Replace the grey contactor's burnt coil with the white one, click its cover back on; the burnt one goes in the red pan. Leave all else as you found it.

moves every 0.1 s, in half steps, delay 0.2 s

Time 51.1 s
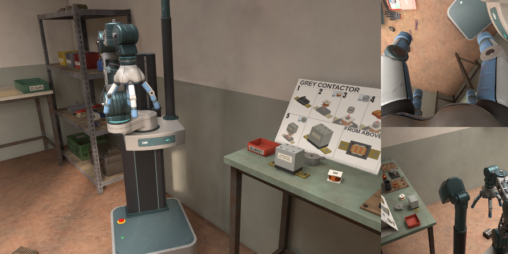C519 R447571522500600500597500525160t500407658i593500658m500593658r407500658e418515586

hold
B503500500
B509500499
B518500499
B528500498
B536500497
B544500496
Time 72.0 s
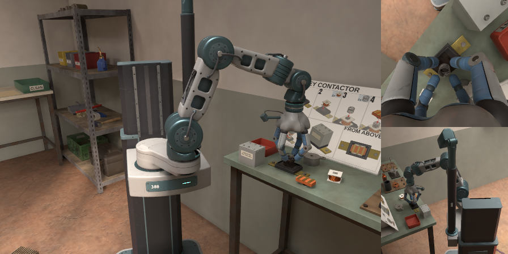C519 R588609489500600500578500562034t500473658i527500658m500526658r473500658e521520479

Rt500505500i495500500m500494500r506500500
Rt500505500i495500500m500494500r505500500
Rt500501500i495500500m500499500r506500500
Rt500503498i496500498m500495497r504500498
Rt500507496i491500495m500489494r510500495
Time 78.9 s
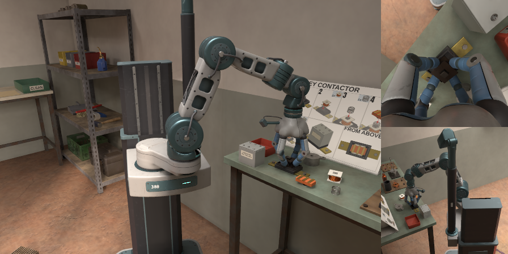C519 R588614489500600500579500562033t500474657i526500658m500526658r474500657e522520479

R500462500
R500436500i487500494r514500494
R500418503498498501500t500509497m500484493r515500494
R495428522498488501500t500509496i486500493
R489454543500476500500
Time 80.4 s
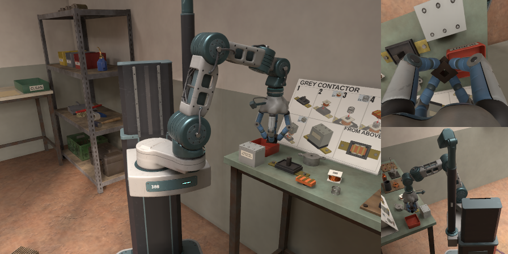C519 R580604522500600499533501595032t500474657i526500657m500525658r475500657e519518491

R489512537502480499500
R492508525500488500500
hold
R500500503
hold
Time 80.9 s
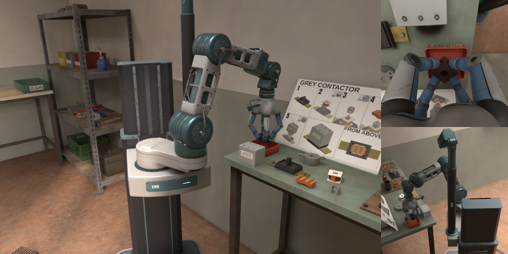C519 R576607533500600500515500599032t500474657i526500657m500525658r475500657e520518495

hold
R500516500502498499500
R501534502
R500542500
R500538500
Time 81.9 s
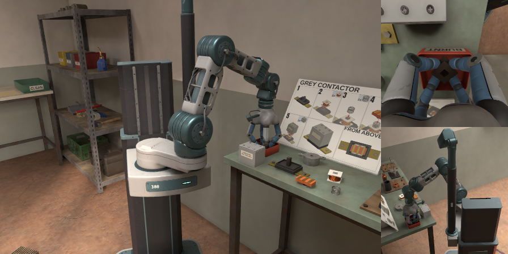C519 R577618533500600500514500599032t500474657i526500657m500525658r475500657e523520496

hold
Rt500504498i493500497m500492496r508500497
Rt500501500i499500500m500501500r499500500
Rt500498500i502500500m500502500r498500500
Rt500496500i504500500m500504500r496500500
Rt500496500i504500500m500504500r496500500
Rt500497500
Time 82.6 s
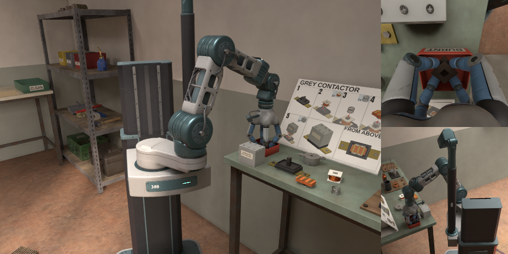C519 R577618533500600500514500599037t500472657i528500657m500528658r472500657e523520496

Ri502500500m500504500r497500500
Rt500499500i502500500
R500492500
R500474500
R502458496t500494501i506500500m500505500r494500500
R507450489500502500500
R521456472498506501500
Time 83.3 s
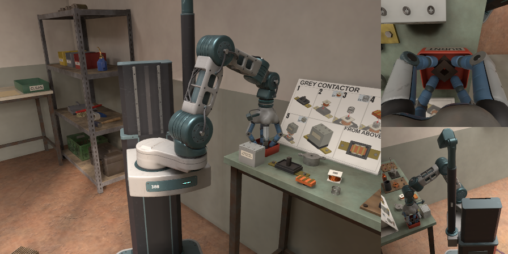C519 R577616533500600500514500599045t500468657i532500657m500533658r468500657e522519496

R538472451498510501500
R550490431500514500500
R556500420500516500500
R560500418500516500500
R561500417500516500500
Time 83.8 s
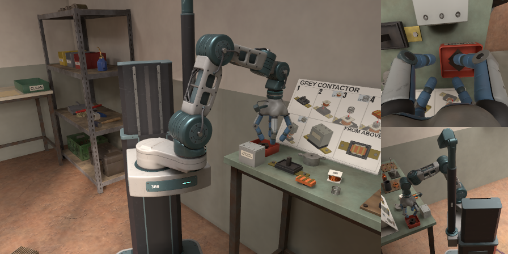C519 R584607523500600500521500598056t500463658i538500657m500537658r462500658e523519492

R563500415499516498500
R561502414499518498500
R560504415499518498500
R557504415499518498500
R557504415499518498500
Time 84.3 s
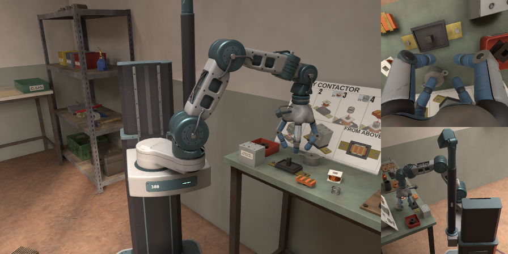C519 R601607498499600500537500593056t500463658i538500657m500537658r462500658e534524484

R557506415499518498500
R552510419499516498500
R546514429499514498500
R535516445499512498500
R525516464500508497500
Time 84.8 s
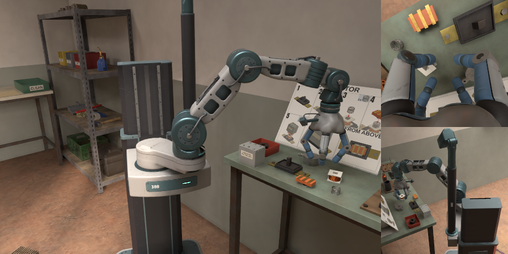C519 R615608477499600500550500587056t500463658i538500657m500537658r462500658e544531479

R512512480500504497500
R504504492
hold
hold
R500500500
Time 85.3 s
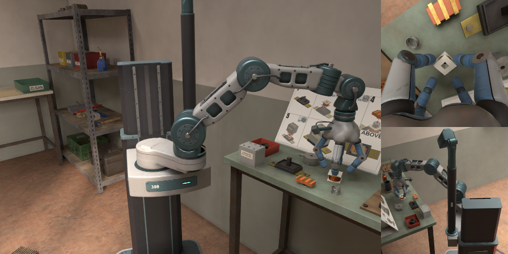C519 R620612468500600500555500583056t500463658i538500657m500537658r462500658e549536475

R500502500t500502500i499500500m500498500r501500500
R500516503t500505498i494500498m500493498r506500498
R500532503498502501500t500501500i499500500m500499500r501500500
R498536501i499500500r501500500
R498528501i501500501m500502501
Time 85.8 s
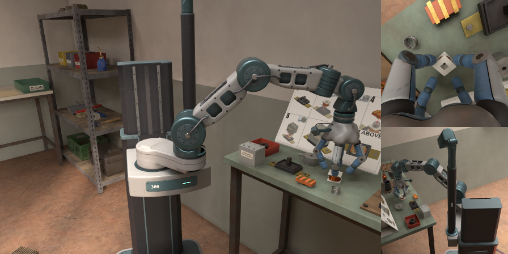C519 R620615469500600500556500583049t500466657i535500656m500534657r465500657e550537475

R497514500m500501500
R500504500
hold
Rt500506500i495500500m500495500r504500500
hold
Rt500506499i495500500m500495500r504500500
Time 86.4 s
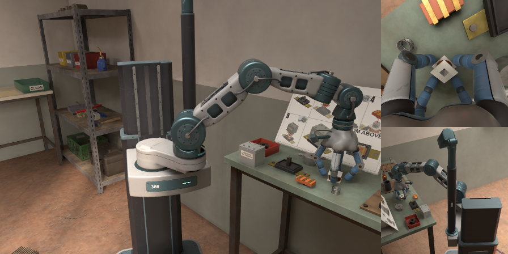C519 R620619469500600499556500583052t500464658i536500657m500536657r464500657e550538475

Rt500506499i495500500m500495500r504500500
Rt500506500i495500500m500495500r504500500
Ri495500500m500495500r504500500
Rt500502500i495500500m500495500r504500500
Rt500499500i500500499m500500499r504500501
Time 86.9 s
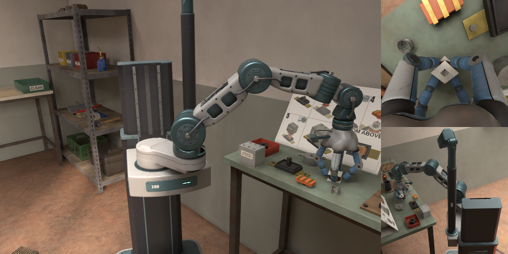C519 R620619469500600499556500583035t500474658i528500658m500528658r471500657e550537475

Ri501500499m500500499r504500500
Rt500502499i497500499m500497499r501500500
Rt500506498i491500497m500491497r506500497
Rt500509496i486500495m500486495r510500495
R498498501t500508497
R497486503500502500500
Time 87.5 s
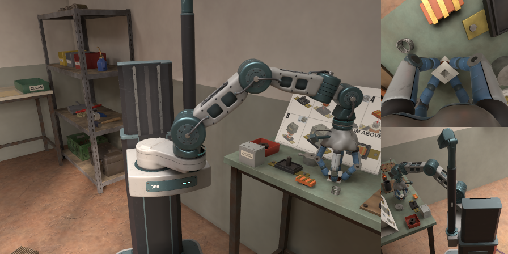C519 R620619469500600499556500583032t500475657i527500657m500527657r475500657e550538476

R489470506500506500500
R468456518500512500500
R448450532500516500500i487500495m500487495r510500496
R433456542500518500500t500508496i486500494m500485494r511500495
R424466546501520502500t500510496i484500493m500484493r513500494e427456503
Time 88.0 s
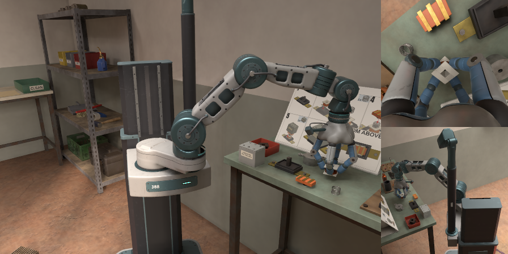C519 R614611473500600499562500578032t500475657i526500657m500526657r475500657e543531477

R420472547501520502500m500483493r514500494
R419476546501520502500i483500493r513500494
R429482542501516502500
R441488535501514502500
R459498526501510502500
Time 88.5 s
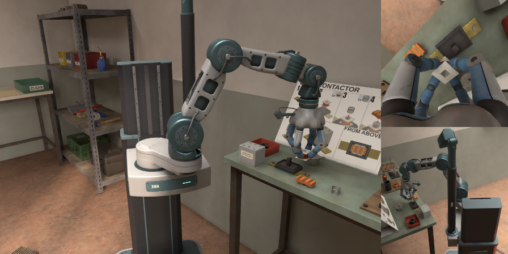C519 R594604485501600499575500566031t500476657i526500657m500526657r475500657e525520479

R474504516501506502500
R488504507
R496502501501502502500
R500500500
hold
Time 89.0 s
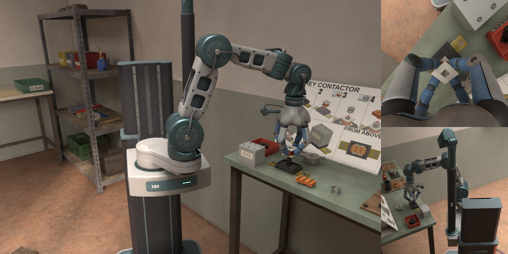C519 R588604489500600500578500562031t500476657i526500657m500526657r475500657e519518479

hold
R499506498
R497512497
R497516500
R498516501m499483493r513500495
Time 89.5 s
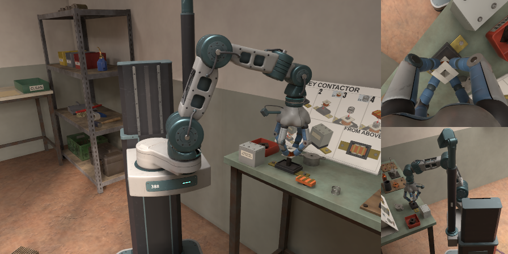C519 R588606489500600500579500562031t500476657i526500657m500526657r475500657e520519479

R500522500m499483493
R500528500m499483493
R500528500m499483492
R500522500m499482492
R499516498m499482492
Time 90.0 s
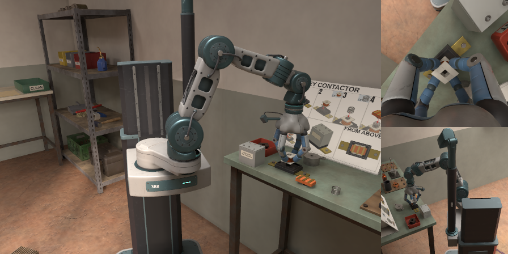C519 R588612489500600500579500562031t500476657i526500657m500526657r475500657e522520479

R500510500m499482492
R498504501m498482492
Rm498482492
Rm498482492
Rm498482492
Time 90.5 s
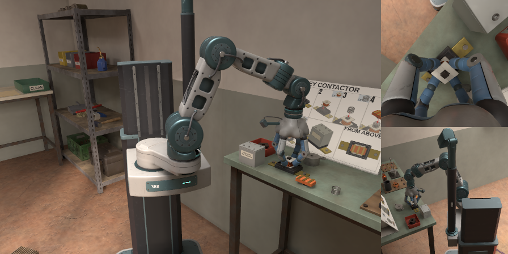C519 R588615489500600500579500562031t500476657i526500657m500526657r475500657e523520479

Rt500507497i487500494m499487494r510500496
Rt500502499i496500498m500495498r503500499
Rt500499500i501500500m500501500r499500500
Rt500497500i503500500m500503500r497500500
R500502500t500495500i505500500m500505500r495500500
Rt500490500i510500500m500510500r490500500
Ri507500500m500507500
Rt500495500r495500500
Ri504500501r495500501
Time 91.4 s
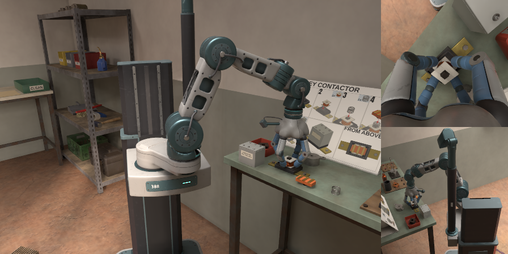C519 R588615489500600500579500562051t500465657i533500657m500535658r468500657e523520479

Ri501500500
R499496498r499500500
R499480498
R500462497t500504500i496500500m500495500r505500500
R508440488t500503500i495500499m500495499r505500499
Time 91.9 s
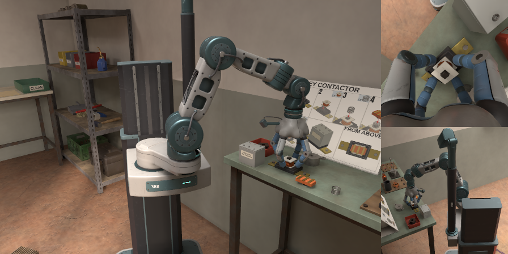C519 R588614489500600500579500562053t500464657i536500657m500536658r464500658e523520479

R518430472t500504500i496500500m500496500r504500500
R533458445t500503499i495500498m500495498r505500498
R545494422t500499500i501500500m500499500r499500500
R552520411t500503499i495500498m500494498r505500498
R553530413t500499501i503500501m500502501r498500501
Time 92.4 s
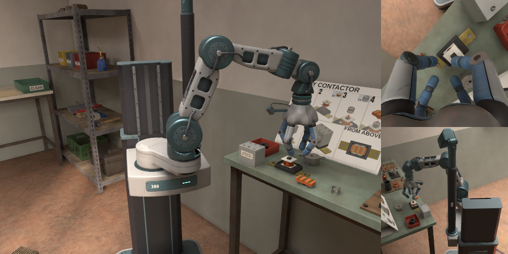C519 R594602478500600500579500562042t500469657i530500656m500530657r470500656e524520476

R551534414t500503499i497500499m500496499r504500499
R550536416t500506498i492500497m500492497r509500497
R545532425t500499500i501500501m500502501r499500501
R538528436r496500502
R529520453t500496502
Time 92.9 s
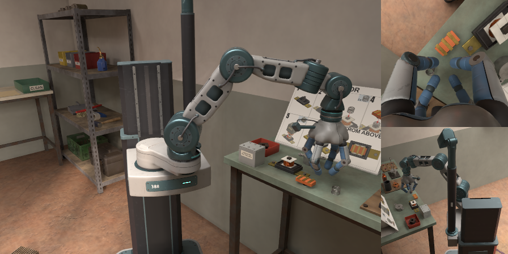C519 R607610455499600501579500562033t500473656i526500655m500525655r475500655e538530467

R519514469
R509506485
Rm500501500
hold
hold
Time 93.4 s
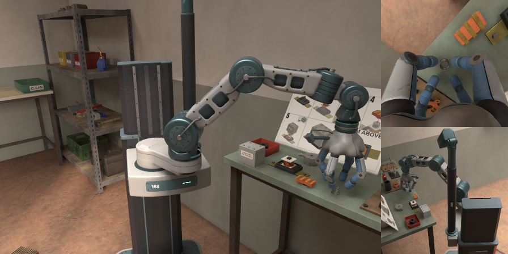C519 R611613448500600500579500562043t500469658i531500657m500531657r469500657e543534464

R500516500t500503499i497500499m500496499r503500499
R500530500t500506498i492500498m500491497r508500497
R500534500t500502499i497500499m500497499r503500499
R500526500t500504499i493500498m500493498r507500498
R500514500499500498500t500498502i503500502m500504502r497500502
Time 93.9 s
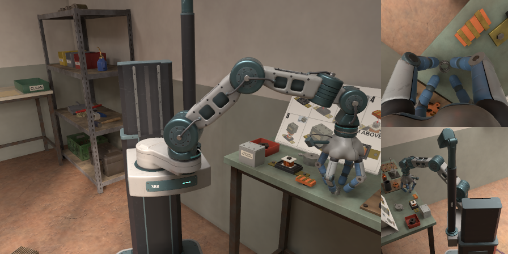C519 R611618448500600500579500562034t500473656i526500656m500526656r474500656e543536464

hold
Rt500497501
Rt500505500i496500501m500496501r504500501
Ri495500500m500495500r505500500
Rt500506500i494500500m500495500r506500500
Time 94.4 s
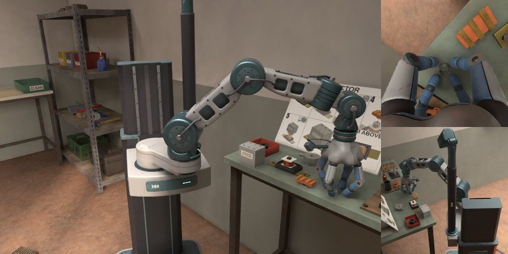C519 R611620448500600500579500562037t500472658i528500658m500528658r472500658e543536464

Rt500506500i494500500m500494500r506500500
Rt500505500i494500500m500495500r505500500
Rt500506500i494500500m500495500r506500500
Rt500501499i498500499m500499499r501500499
Rt500504497i493500496m500493496r507500496
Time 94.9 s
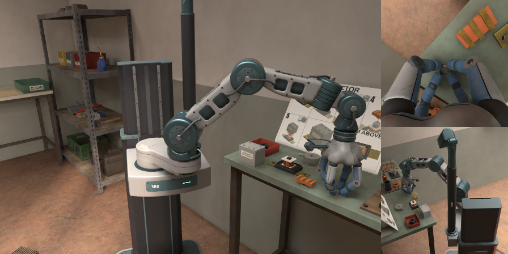C519 R611620448500600500579500562022t500480658i520500658m500521658r480500658e543536464

Rt500508495i487500493m500487493r513500493
Rt500510495i484500492m500484492r516500492
R498498501m500485493
R493486511
R485474523
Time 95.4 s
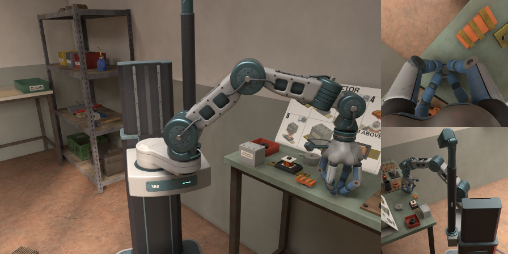C519 R611620448500600500579500562019t500481657i519500657m500519657r481500657e543536464

R472464548
R457464571
R449464586
R447468590
R447470590
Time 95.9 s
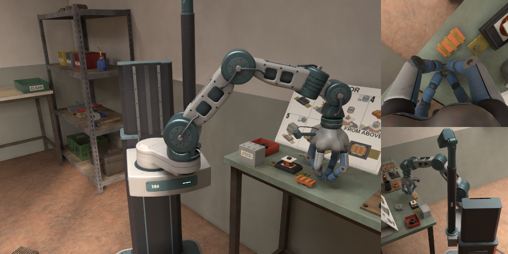C519 R603612463501600499579500562019t500481657i519500657m500519657r481500657e534527471

R448472589
R453476582
R457482571
R469494551
R481504531
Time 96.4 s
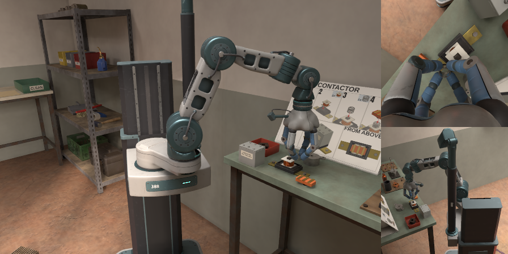C519 R590605485501600499579500562019t500481657i519500657m500519657r481500657e521519478

R493504513
R498502504
R498500501501498502500
hold
hold
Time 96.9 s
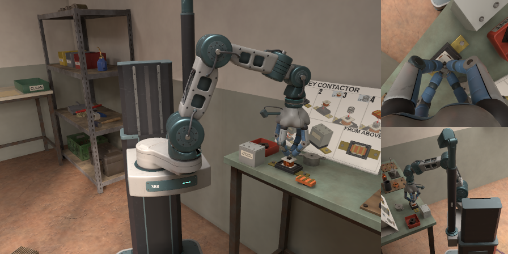C519 R588606489500600500578500562019t500481657i519500657m500519657r481500657e520518479

R500506500
R500512500
R500514500
R499512498
R499510498
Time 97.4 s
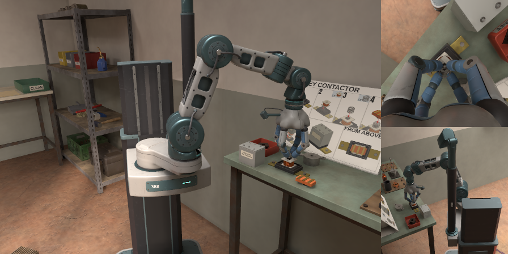C519 R588608489500600500578500562019t500481657i519500657m500519657r481500657e521519479

R498508501
hold
R500502500
hold
hold
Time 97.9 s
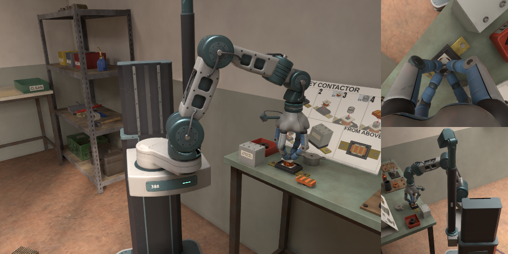C519 R588609489500600500578500562019t500481657i519500657m500519657r481500657e521519479

R500500500500502500500t500507497i488500494m500489495r511500494
Rt500502499i496500498m500496498r504500498
Rt500499500i501500500m500501500r499500500
Rt500497500i503500500m500503500r497500500
Rt500495500i505500500m500505500r495500500
Rt500486500i514500500m500514500r486500500
